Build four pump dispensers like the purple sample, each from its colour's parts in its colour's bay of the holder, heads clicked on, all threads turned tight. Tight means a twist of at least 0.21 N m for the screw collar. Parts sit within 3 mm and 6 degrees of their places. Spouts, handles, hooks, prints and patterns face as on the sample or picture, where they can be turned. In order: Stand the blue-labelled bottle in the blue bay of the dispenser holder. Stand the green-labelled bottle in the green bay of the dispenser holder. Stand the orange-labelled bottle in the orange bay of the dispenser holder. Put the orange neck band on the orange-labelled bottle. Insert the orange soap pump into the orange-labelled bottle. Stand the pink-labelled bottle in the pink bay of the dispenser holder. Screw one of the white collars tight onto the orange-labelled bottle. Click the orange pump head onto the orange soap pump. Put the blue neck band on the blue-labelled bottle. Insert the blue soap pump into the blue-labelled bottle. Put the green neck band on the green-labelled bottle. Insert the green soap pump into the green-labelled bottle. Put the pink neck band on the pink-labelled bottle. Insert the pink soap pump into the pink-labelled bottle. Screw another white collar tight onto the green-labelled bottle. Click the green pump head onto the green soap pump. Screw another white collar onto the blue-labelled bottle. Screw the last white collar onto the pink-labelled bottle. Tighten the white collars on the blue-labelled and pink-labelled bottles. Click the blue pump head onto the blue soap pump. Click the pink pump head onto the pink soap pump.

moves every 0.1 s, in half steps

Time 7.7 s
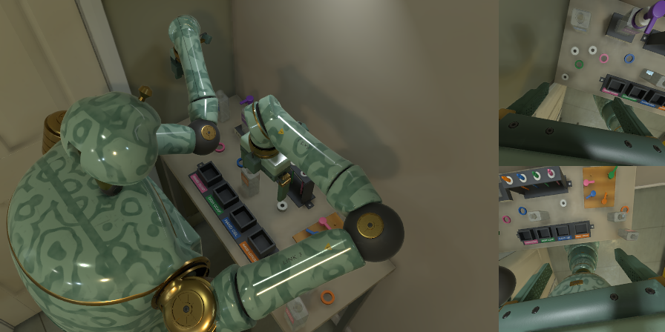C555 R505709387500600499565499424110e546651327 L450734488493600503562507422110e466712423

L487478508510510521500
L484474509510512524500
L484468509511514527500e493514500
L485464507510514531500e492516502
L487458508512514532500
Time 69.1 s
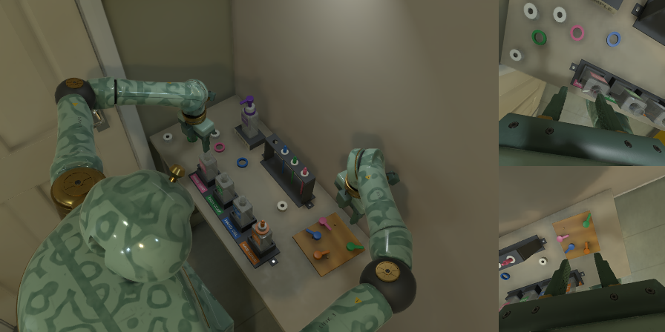C555 R560747386500600500544500410043e556677315 L456762457500600500575500434049e391687434

L439508563500460500500e476492493
L438528564500462500500
L443542561500462500500
L443552558500462500500
L443556558500462500500
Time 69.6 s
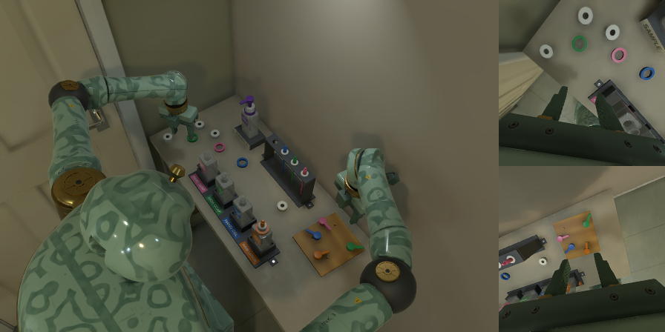C555 R560747386500600500544500410043e556678315 L440772474500600499594499465049e387688433

L443556558500460500500
L444556556500460500500
L445556554502462501500
L448554554502464501500
L456546545502470501500
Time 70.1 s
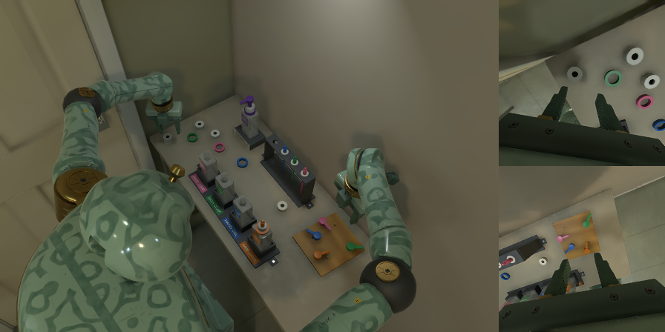C555 R560747386500600500544500410043e556678315 L425787489500600499600500499049e393695434

L467534533502476501500
L481520521501486498500
hold
L497502501
L500500500502500501500
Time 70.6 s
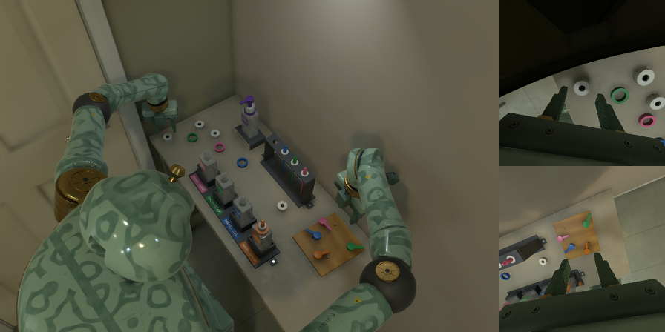C555 R560747386500600500544500410043e556678315 L422790492501600500600499508049e398700434

hold
L501498498
hold
hold
L501524498
